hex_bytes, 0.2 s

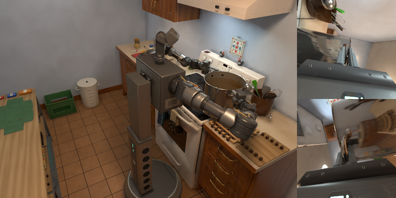R 573 772 1233, -9 0 100, 0 100 0, 11. L 554 777 1588, 77 2 -63, 1 -100 -1, 12. Base. Camera 2000, -1 55 83, 100 1 0

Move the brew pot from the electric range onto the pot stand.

88080658B80F8797FFFFF70C7FFA9B80879A80FFF8800800800
